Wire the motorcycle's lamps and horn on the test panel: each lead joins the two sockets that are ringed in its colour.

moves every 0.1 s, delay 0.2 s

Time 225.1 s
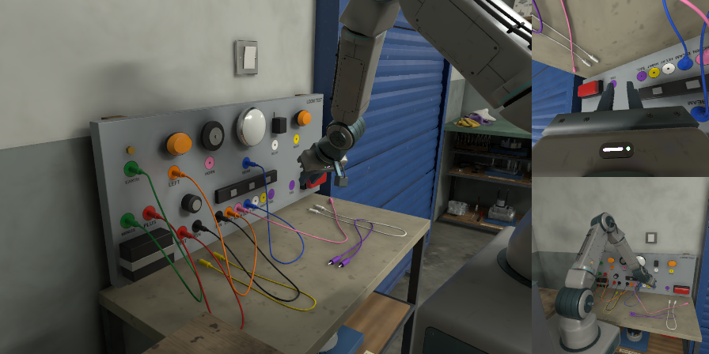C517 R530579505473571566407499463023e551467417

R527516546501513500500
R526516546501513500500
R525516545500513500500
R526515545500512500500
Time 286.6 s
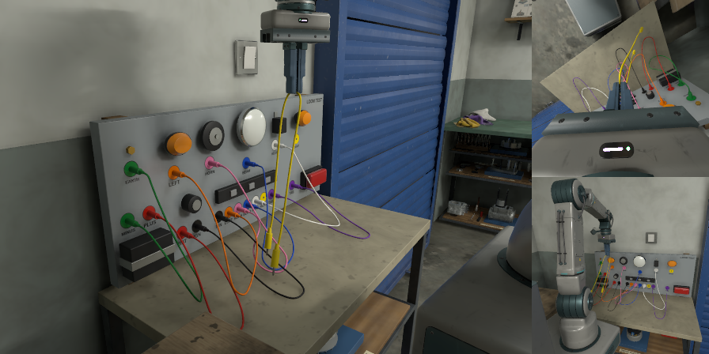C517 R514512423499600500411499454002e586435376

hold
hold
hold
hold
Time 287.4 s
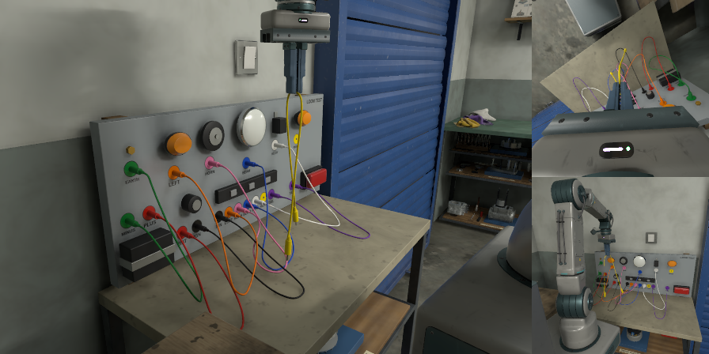C517 R514512423499600500411499454002e586435376

hold
hold
hold
hold
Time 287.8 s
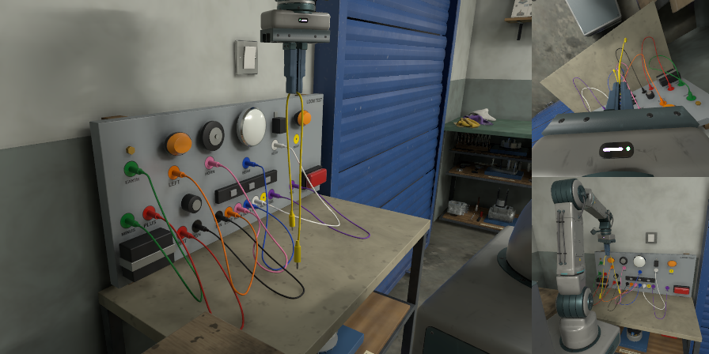C517 R514512423499600500411499454002e586435376

hold
hold
hold
hold
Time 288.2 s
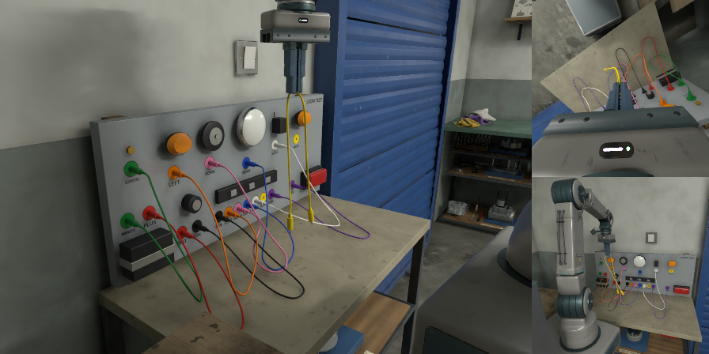C517 R514512423499600500411499454002e586435376

hold
hold
hold
hold
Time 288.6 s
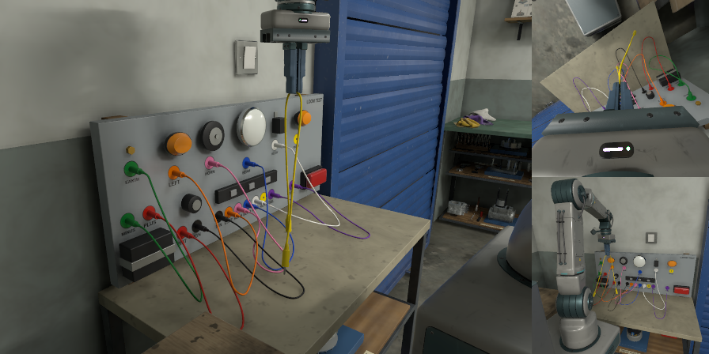C517 R514512423499600500411499454002e586435376

hold
hold
hold
hold
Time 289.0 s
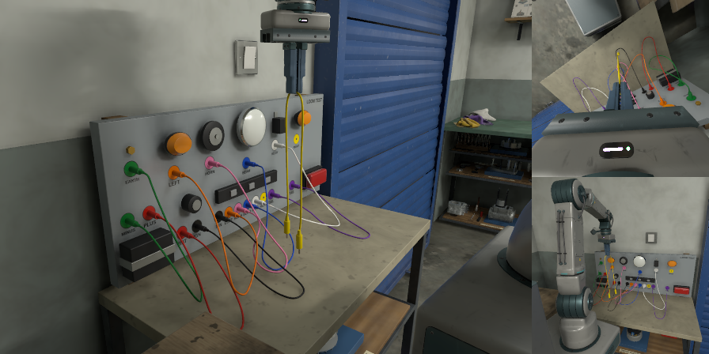C517 R514512423499600500411499454002e586435376

hold
hold
hold
hold
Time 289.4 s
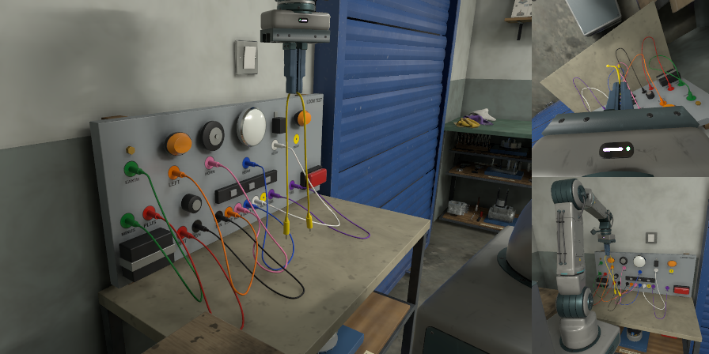C517 R514512423499600500411499454002e586435376

hold
hold
hold
hold
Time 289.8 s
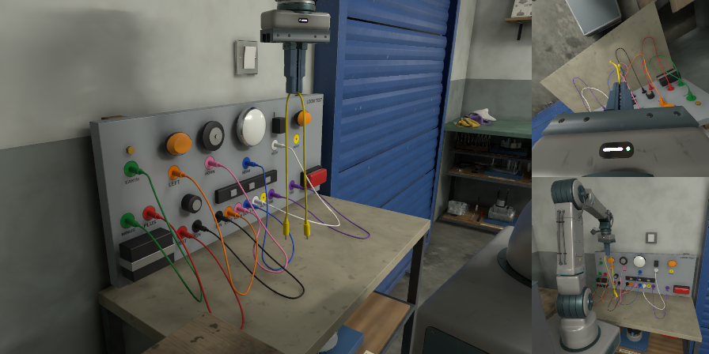C517 R514512423499600500411499454002e586435376

hold
hold
hold
hold
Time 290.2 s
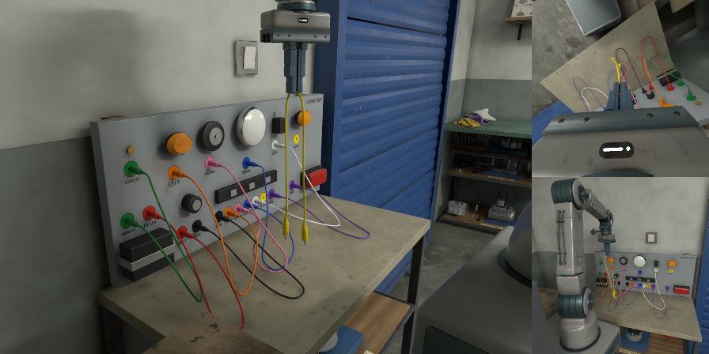C517 R514512423499600500411499454002e586435376

hold
hold
hold
hold
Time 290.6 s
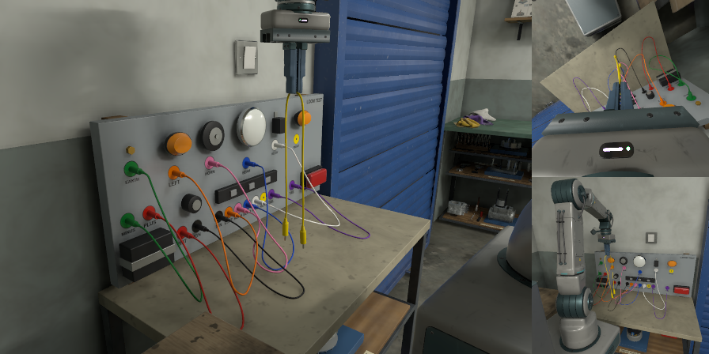C517 R514512423499600500411499454002e586435376

hold
hold
hold
hold
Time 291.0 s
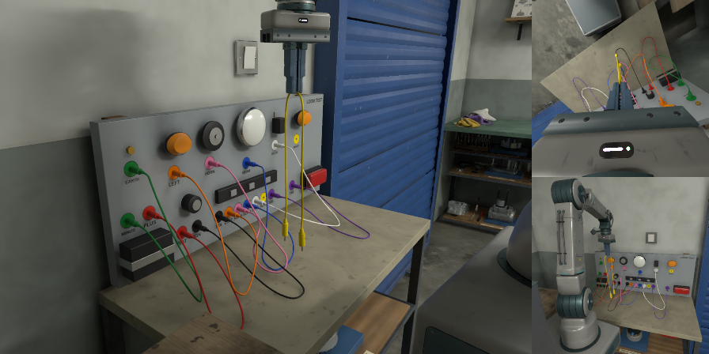C517 R514512423499600500411499454002e586435376

hold
hold
hold
hold
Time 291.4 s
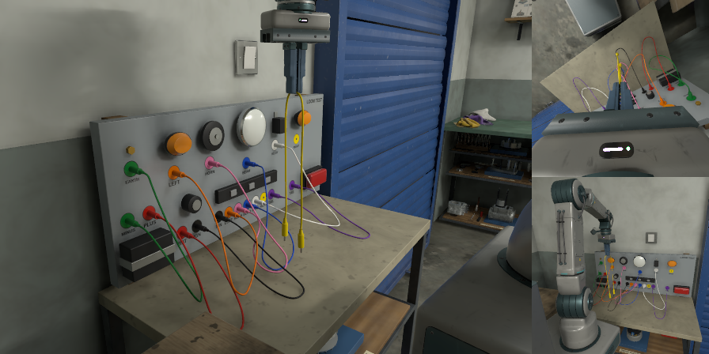C517 R514512423499600500411499454002e586435376

hold
hold
hold
hold
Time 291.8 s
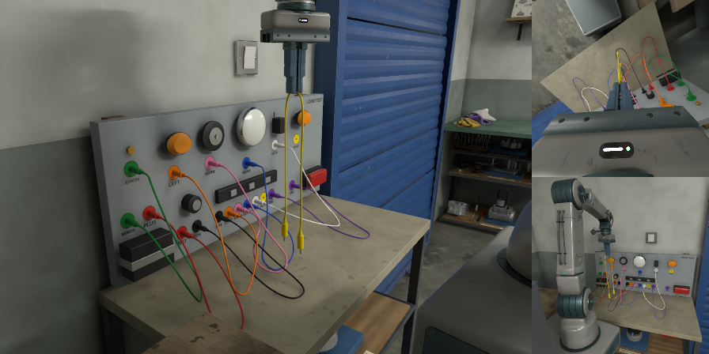C517 R514512423499600500411499454002e586435376

hold
hold
hold
hold
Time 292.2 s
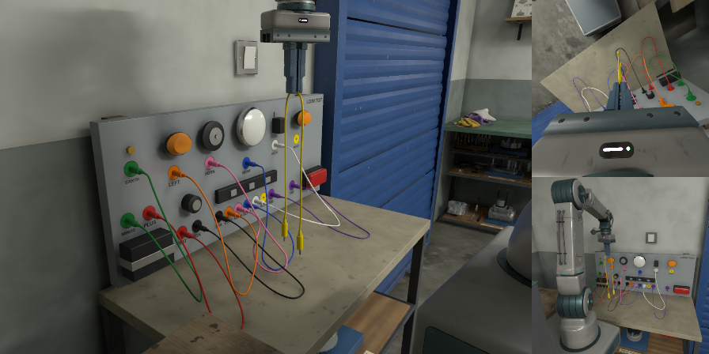C517 R514512423499600500411499454002e586435376

hold
hold
hold
hold
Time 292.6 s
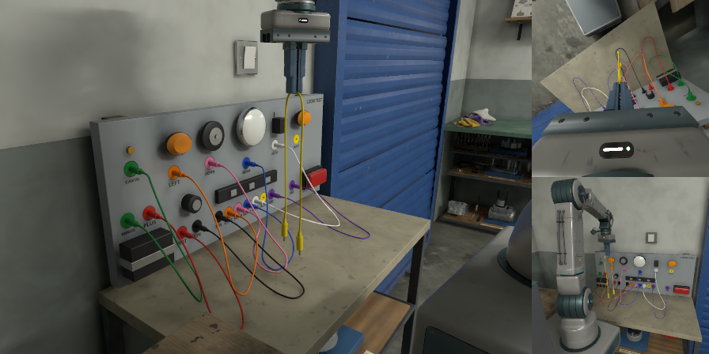C517 R514512423499600500411499454002e586435376

R502500503500498500500
R504500507500496500500
R506500512500494500500
R508500515500493500500
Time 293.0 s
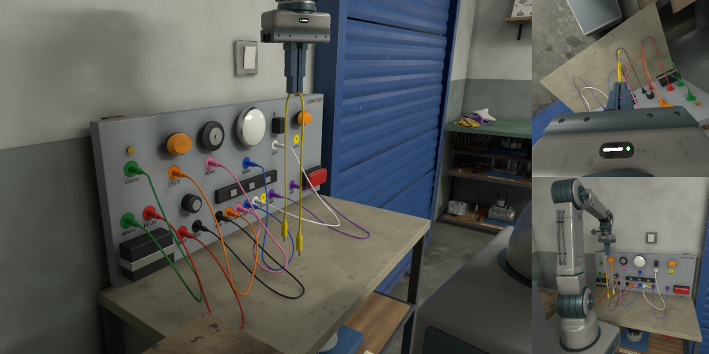C517 R514512424499600500413499451002e586435377

R510501520500491500500
R512501523500489500500
R515502527500487500500
R517502531500485500500
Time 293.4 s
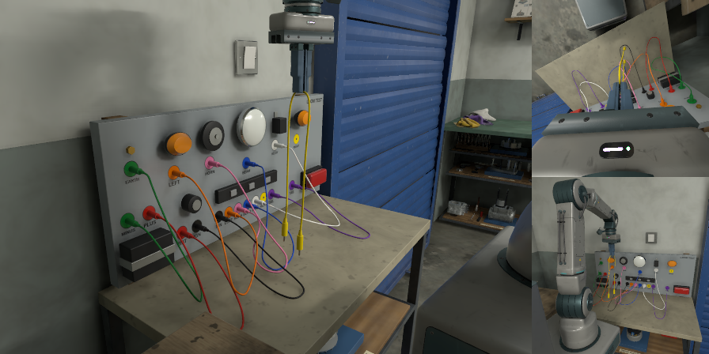C517 R518513432499600500420499441002e585436379

R519502536500483500500
R520502539500481499500
R520504538500481499500
R519507535500482500500
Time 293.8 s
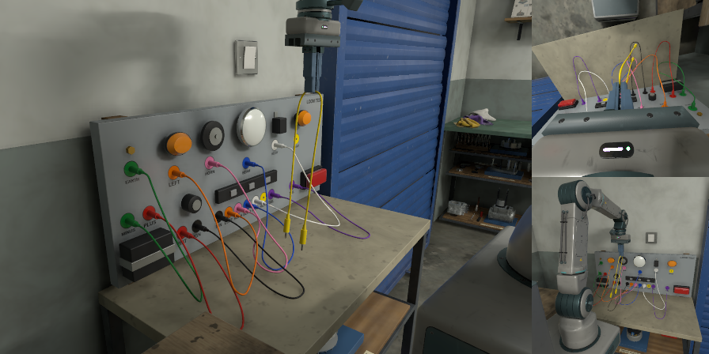C517 R525514447499600500436499423002e583437383

R518511531501484500500
R516514528501486500500
R513519523500488500500
R510523518500490500500
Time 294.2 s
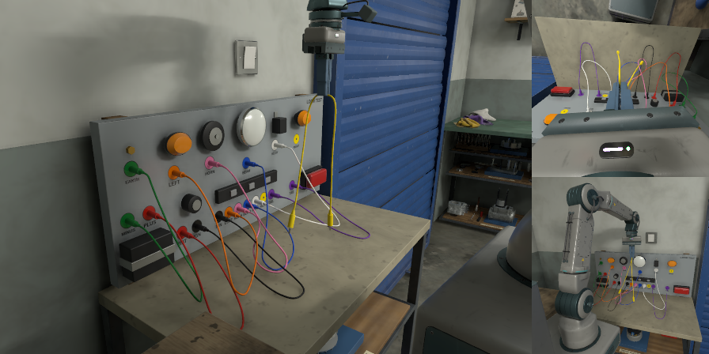C517 R533518460500600500456500410002e581439390

R508527512500492500500
R505530507501493500500
R502534500500495500500
R499538493
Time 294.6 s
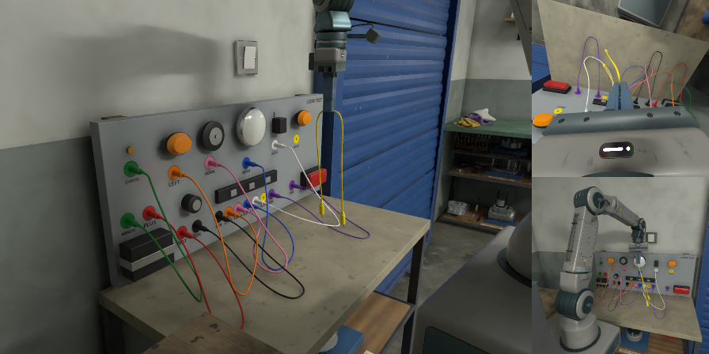C517 R536529466500600500468500405002e579441395

R497540487500499500500
R495540483
R493540479
R492541477
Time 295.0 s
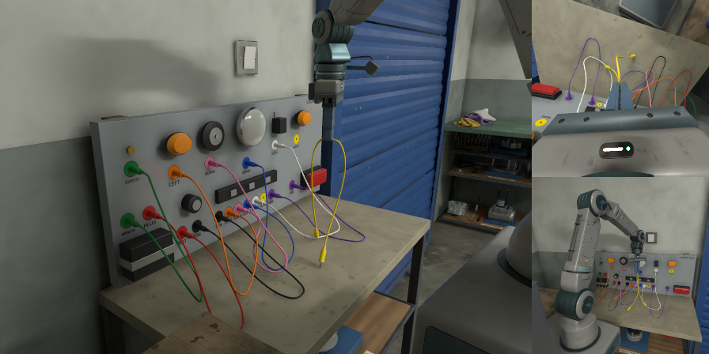C517 R535545462500600500470500404002e575443397

R491541474
R491540471
R490540468
R489540467
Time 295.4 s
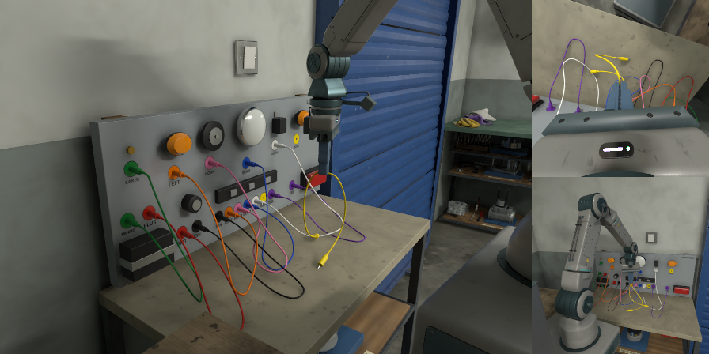C517 R531563451500600500470500405002e570445398

R489540467
R489539467
R490539467
R490538466
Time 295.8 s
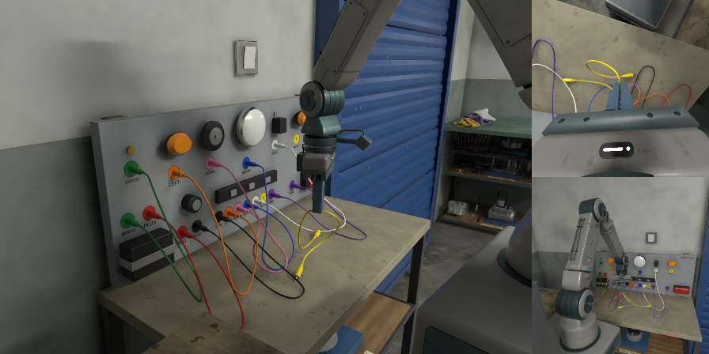C517 R527579437500600500470500405002e561450399

R489537467
R489535467
R490532470
R491529472
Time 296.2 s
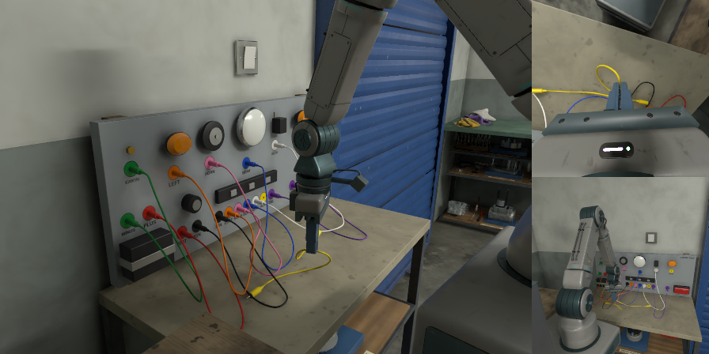C517 R523595423500600500470500405002e550457399

R492524476
R493520479
R495516483
R496513487
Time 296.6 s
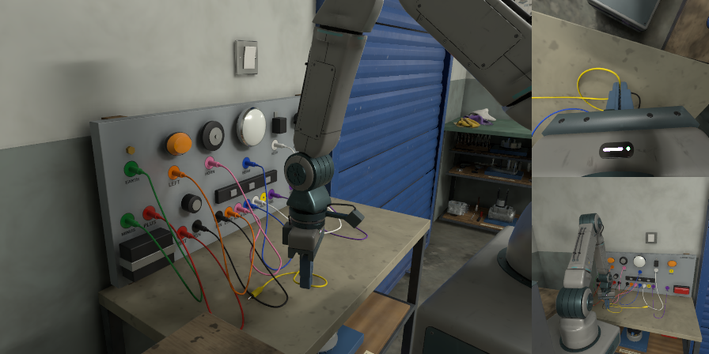C517 R519606413500600500470500405002e541464397

R497509490
R497505493500500500528
R498502496
hold
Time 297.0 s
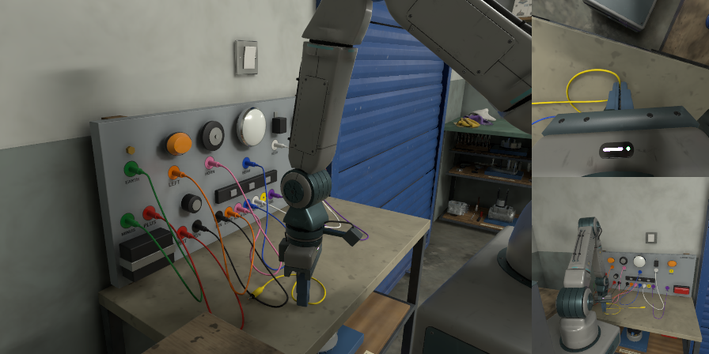C517 R518610408500600500470500405026e538467396

hold
hold
hold
hold
